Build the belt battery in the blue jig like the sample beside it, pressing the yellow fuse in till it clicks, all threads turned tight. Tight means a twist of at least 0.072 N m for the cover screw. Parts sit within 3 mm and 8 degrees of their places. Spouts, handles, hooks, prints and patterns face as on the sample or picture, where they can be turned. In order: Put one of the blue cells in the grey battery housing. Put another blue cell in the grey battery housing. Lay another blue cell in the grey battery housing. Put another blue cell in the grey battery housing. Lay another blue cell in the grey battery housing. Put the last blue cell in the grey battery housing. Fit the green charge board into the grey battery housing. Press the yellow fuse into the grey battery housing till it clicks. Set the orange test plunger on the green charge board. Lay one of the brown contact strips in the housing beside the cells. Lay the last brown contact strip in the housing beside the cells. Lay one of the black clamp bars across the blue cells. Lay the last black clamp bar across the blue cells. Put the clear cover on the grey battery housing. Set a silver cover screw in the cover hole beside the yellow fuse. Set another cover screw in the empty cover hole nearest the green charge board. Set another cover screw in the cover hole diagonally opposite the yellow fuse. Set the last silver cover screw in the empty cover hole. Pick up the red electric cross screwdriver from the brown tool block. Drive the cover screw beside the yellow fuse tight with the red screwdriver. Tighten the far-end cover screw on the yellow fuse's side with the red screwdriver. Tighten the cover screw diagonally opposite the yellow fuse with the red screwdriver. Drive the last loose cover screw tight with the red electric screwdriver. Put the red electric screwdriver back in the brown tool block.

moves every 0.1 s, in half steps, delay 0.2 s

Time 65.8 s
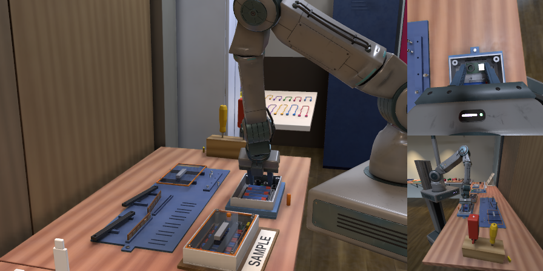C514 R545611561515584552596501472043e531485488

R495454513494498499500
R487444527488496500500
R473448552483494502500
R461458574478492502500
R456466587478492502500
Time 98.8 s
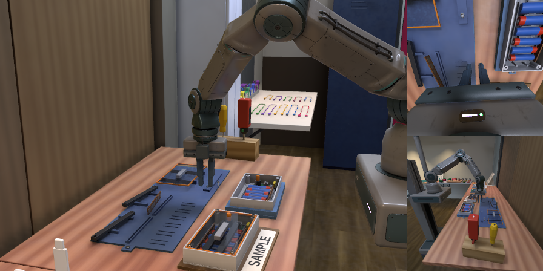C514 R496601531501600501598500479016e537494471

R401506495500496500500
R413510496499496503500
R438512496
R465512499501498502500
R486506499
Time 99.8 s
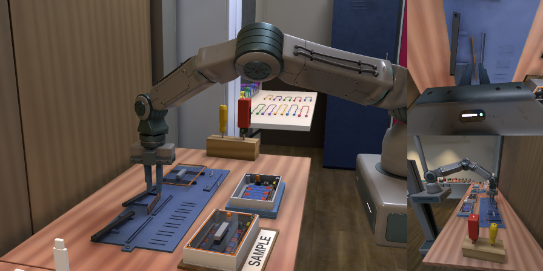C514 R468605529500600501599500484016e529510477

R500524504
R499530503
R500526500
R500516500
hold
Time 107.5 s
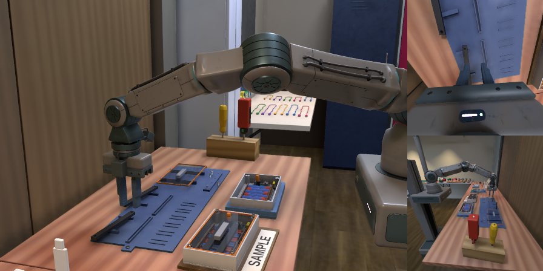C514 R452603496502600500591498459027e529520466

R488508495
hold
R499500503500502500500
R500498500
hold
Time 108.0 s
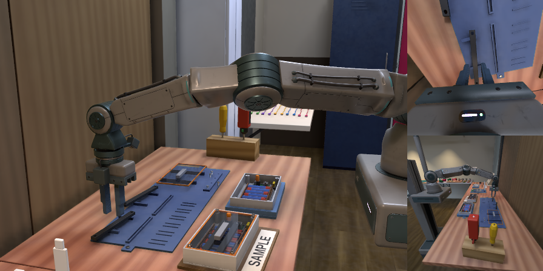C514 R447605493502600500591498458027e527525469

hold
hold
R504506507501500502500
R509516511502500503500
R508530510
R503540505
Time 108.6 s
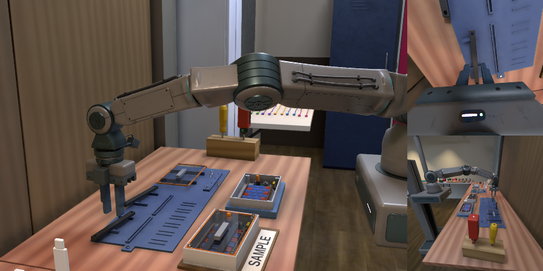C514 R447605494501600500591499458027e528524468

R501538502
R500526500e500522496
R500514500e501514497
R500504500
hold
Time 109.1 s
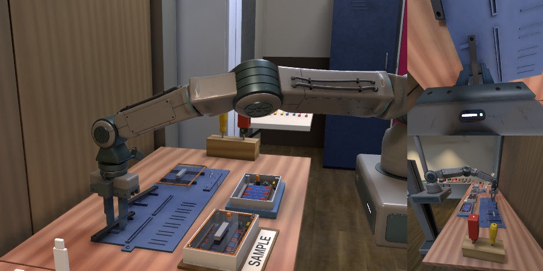C514 R448614495501600501591500458027e527529467

R501498502500500500480
R500500500
hold
hold
hold
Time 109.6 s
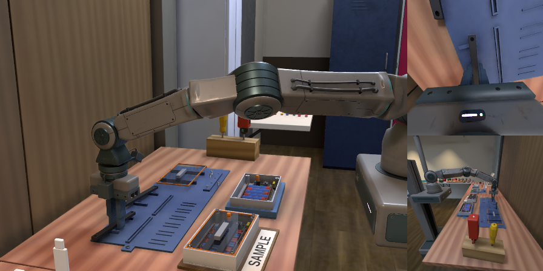C514 R448614495500600501591500458013e527529468

hold
R500486500
R504472503
R521452509500498500500
R543444520500496500500
R569452530500496500500
R591472541500496500500e530424463
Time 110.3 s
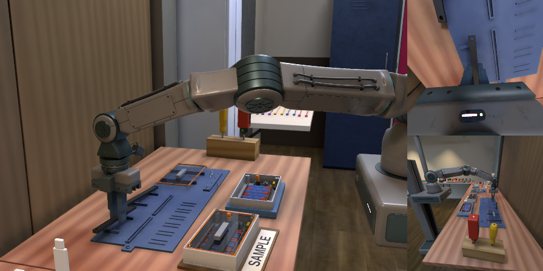C514 R450609496500600501591500458013e528523466

R600488545502494499500
R602494544
R602498544499496498500
R601500547499494498500
R601500547502494499500e520454507
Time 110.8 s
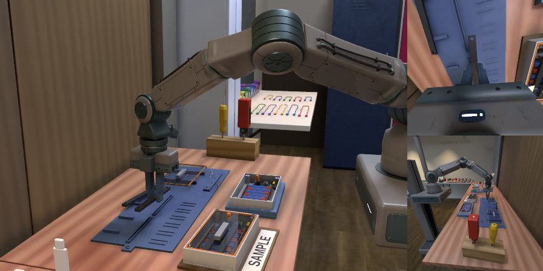C514 R473601507499600501592501462013e536503458

R600498545502496499500e519456510
R600496545499496498500e518456520
R600498548499494498500
R600500548
R600498545502496499500
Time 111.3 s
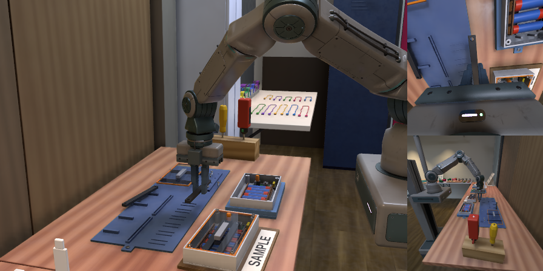C514 R501601519499600501594501466013e542489462

R599498543502496499500
R598500544499496498500e515472547
R592504543499496498500e509478550
R580508538500496500500e508482551
R558512527
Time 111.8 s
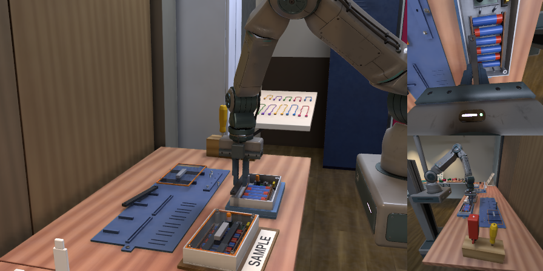C514 R531601533500600501596501471013e547477476

R534512516
R515506506
hold
R500500500
hold
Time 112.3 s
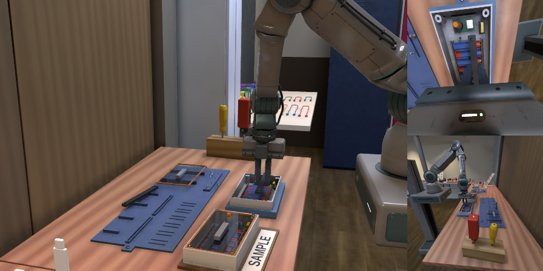C514 R542604538499600501596501472013e547476483

hold
R498504501
R497510502
R498518501
R500522500
R500520500
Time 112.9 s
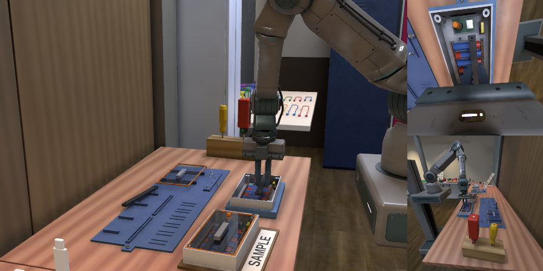C514 R542605538500600501596501472013e546477484

R500512500
R500506500
hold
hold
R500500500500500500510
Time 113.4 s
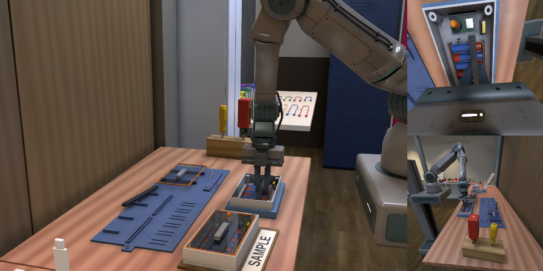C514 R542609538500600501596501472013e545479486

R500500500500500500504
hold
hold
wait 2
R500488500
R496476500
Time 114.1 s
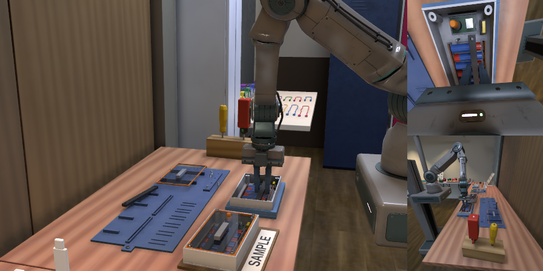C514 R542609538500600501596501472017e545479486

R473470501500502500500
R445470503500504500500
R419478502500506500500e486522462
R405490502500506500500e474538466
R401496503500506500500
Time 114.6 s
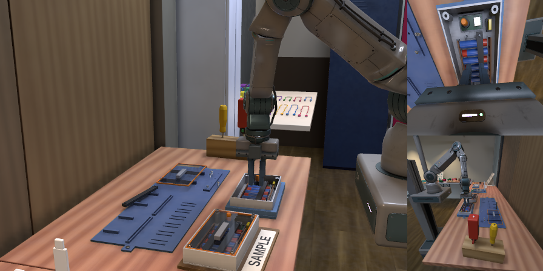C514 R533602539499600501595501470017e545479479

R399500503500506500510
R399500503500506500500
R398502502500506500500
R399502503500506500500
R399502503499506503500e473554508
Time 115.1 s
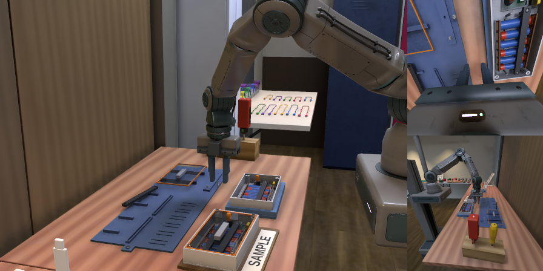C514 R509601539501600501594500465027e539489475

R397500504499506503500e473558513
R399500503500506500500
R399502503500506500500
R400504505499506503500
R406508504499506503500
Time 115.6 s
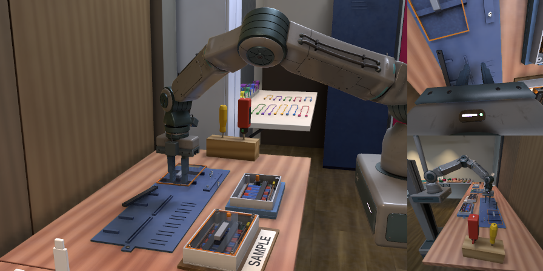C514 R478602540502600501591499459027e530508481

R420510503
R444512502499504503500
R469512501
R487506501
hold
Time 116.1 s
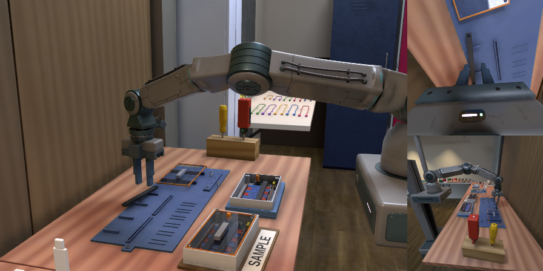C514 R458604540501600500589499455027e527522492

hold
hold
R500506500
R500514500
R500526500
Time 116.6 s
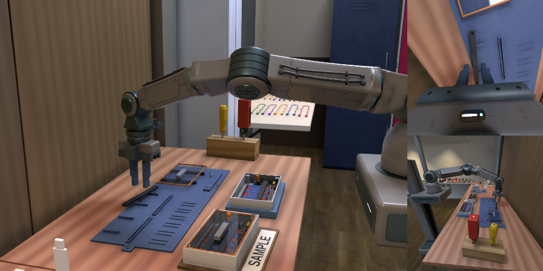C514 R457605540500600500589500455027e527523492

R500532500503500501500
R500528500
R500518500500500500500
hold
hold
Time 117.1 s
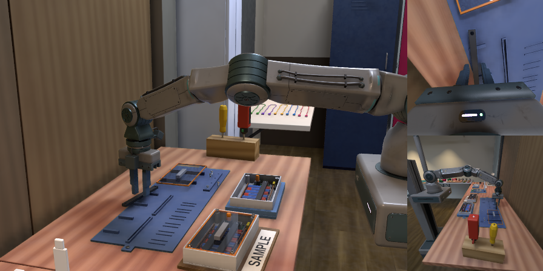C514 R457612540500600501589500455027e526526492

hold
R501500497500500500480
hold
R500500500
hold
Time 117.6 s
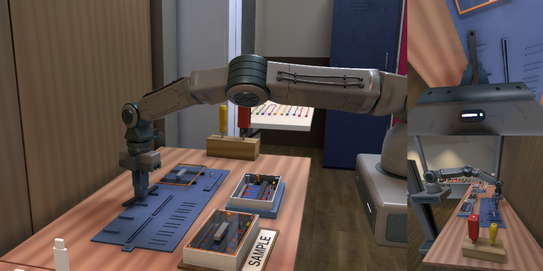C514 R457612540500600501589500455013e526527492

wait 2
R500488500
R504474500e500486488
R527462499500498500500
R555460499500494500500
R580468497500494500500
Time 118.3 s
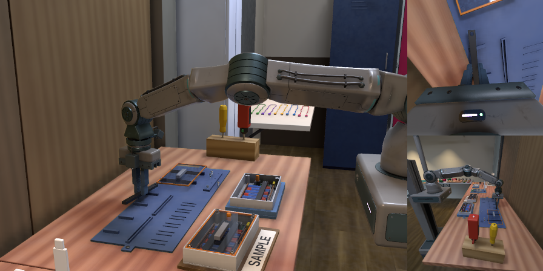C514 R457610540500600501589500455013e526525492

R598482496500494500500
R607490495501492497500e523432455
R608494497501492497500e524442464
R608496497501494497500
R608496497499494498500
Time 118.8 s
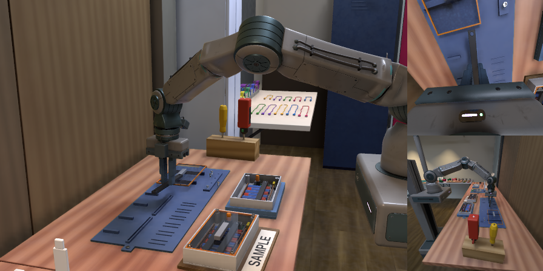C514 R479603540499600501592501460013e531505479

R607494495500492500500
R606494498500492500500
R606496498499494498500e528454501
R604500497499494498500
R597502497501494497500
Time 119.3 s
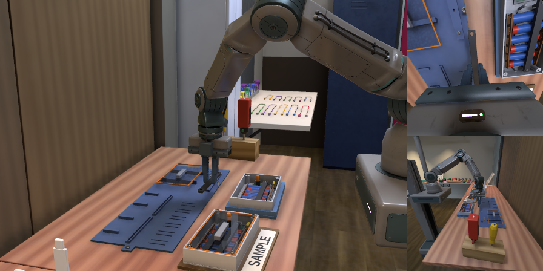C514 R511601539499600501594501467013e541486476

R586504498502494499500
R561510498500494500500
R534510499
R514506501
hold
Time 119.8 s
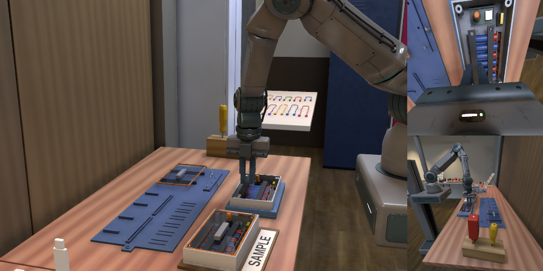C514 R533603538499600501596501472013e546478481

hold
hold
hold
R500508500
R498514501502500499500
R499516503
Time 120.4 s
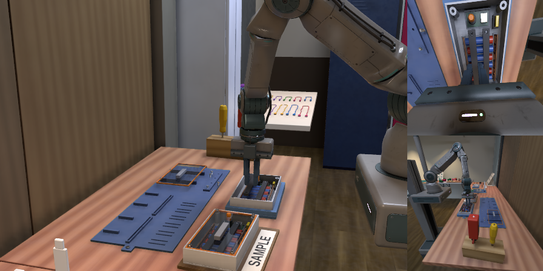C514 R534604538499600501596501472013e546478481

R500516500
R500514500
R500512500e490512499
hold
R500502500
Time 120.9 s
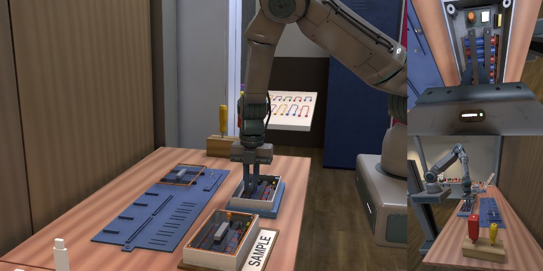C514 R534608538500600501596500472013e543482482

hold
hold
R500494500
R500486500
R500480500
R500480500
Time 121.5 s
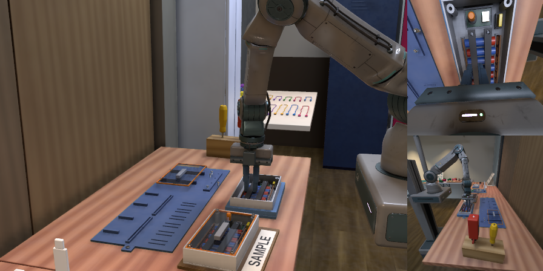C514 R534607538500600501596500472013e543481481

hold
R500496500
hold
hold
R500506500
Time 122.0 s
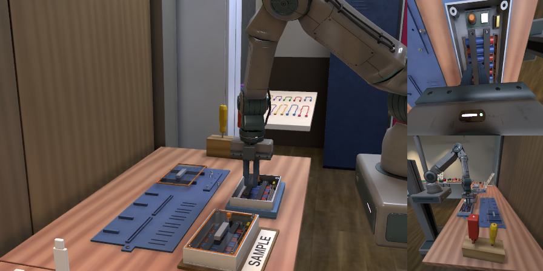C514 R534604538500600501596501472013e545479480

R500512500502500499500
R500514500
R502514499
R503512501
R500510500
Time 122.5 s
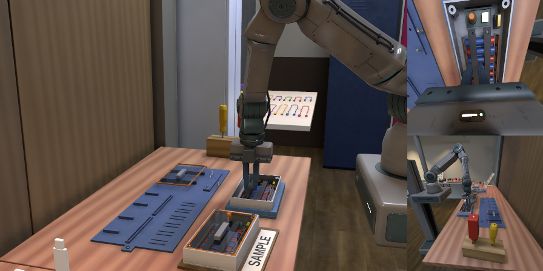C514 R534607538500600502596500472013e544481480

hold
R500502500
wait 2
R500502500502500499510
R500502500502500499504
hold
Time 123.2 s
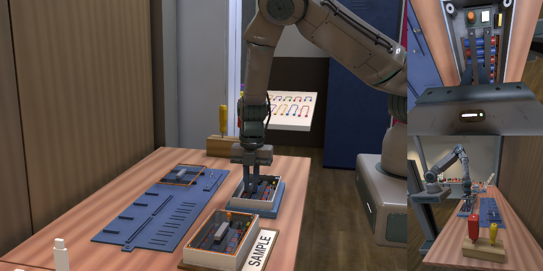C514 R534608538500600502596500472013e543482481

R500502500500500500500
hold
hold
hold
hold
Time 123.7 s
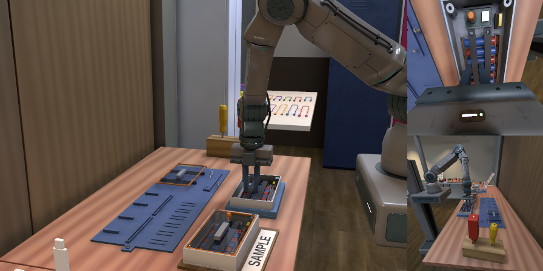C514 R534609538500600502596500472017e543482482

R501500502
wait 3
R500490500
R497478502
R484466504498500501500
R472464507498500501483
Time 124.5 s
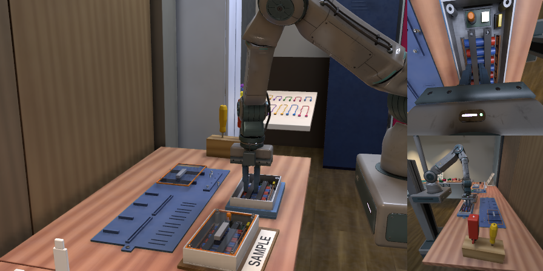C514 R534607538500600502596500472017e544480481

R474484507498500501500
R482506505
R492510502
R498504501
hold
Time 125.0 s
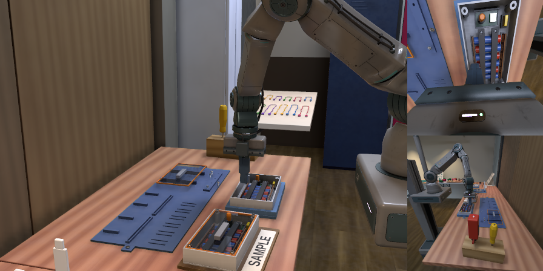C514 R529603540500600501596501472000e544480480

hold
hold
hold
R502512499
R503524498497500499500
R503524498
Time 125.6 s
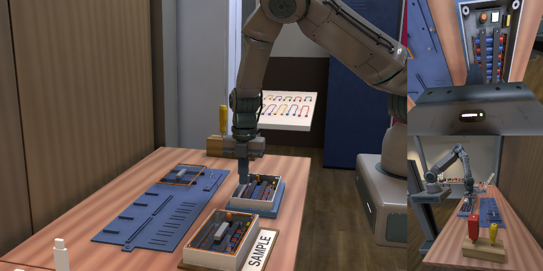C514 R529603540500600501596501472000e544480480

R503518501
R500512500
R498508501e494510497
R498504501
R498502501
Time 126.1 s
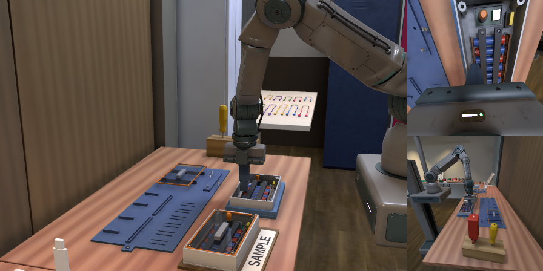C514 R529608540500600500596500472000e542483483

R497502502
R497502502
hold
R498498501
R500492500
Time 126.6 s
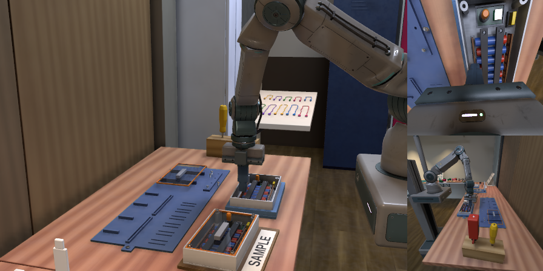C514 R528608540500600500596500472000e541484482

R500486500
R502480499
R500476500
R501484502
hold
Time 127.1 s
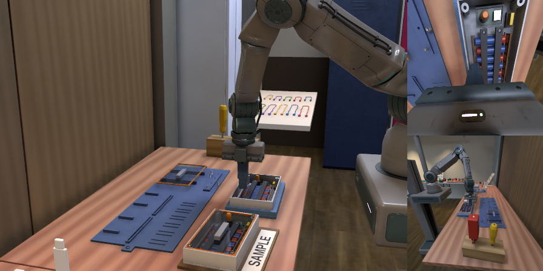C514 R528606540500600500596500472000e542483481

R500500500
hold
hold
hold
R502488499
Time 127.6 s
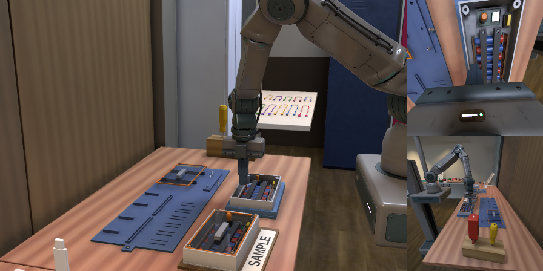C514 R529604540500600500596500472000e543481481

R510478497
R535478490
R559486483
R571498479e526468502
R571510479e518478508
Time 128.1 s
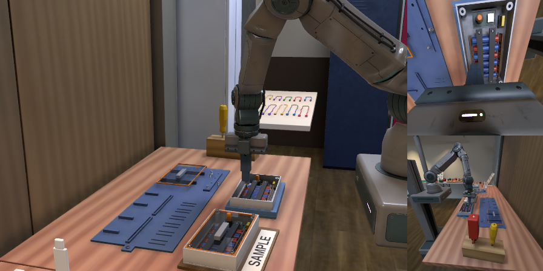C514 R532600539500600500596500472000e546478480

R549516484502500499500
R526518493
R510512497
hold
hold
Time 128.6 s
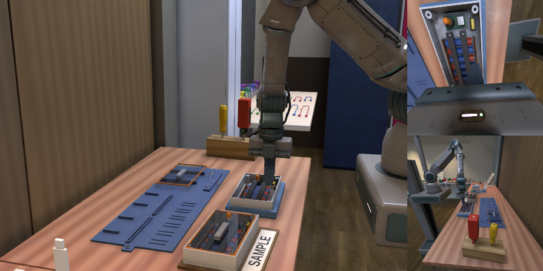C514 R546603534500600501596501472000e550473482

R501512502
R503524501498500501500
R502524499
R502518499
R502512499
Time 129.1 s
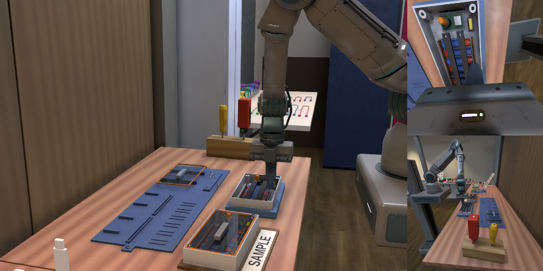C514 R547607534500600500596500472000e548475485

R500508500
R498504501
R497502502
R497502502
R497502502
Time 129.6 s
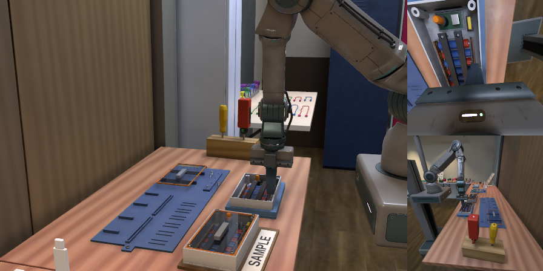C514 R547609534499600500596501472000e547476486

R498500501
R498498501
R500492500
R502486499
R502480499
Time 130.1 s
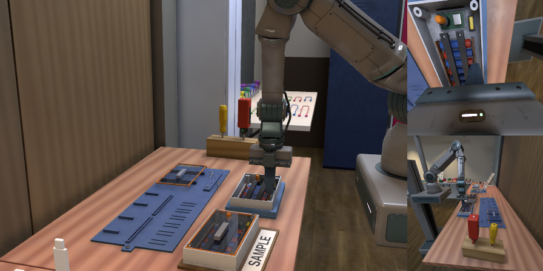C514 R546609535499600500596501472000e547476486

R502476499
R500484500
hold
hold
R500500500
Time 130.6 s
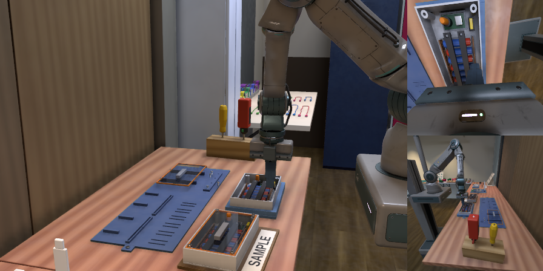C514 R547604534499600500596501472000e550473484

hold
hold
hold
hold
hold
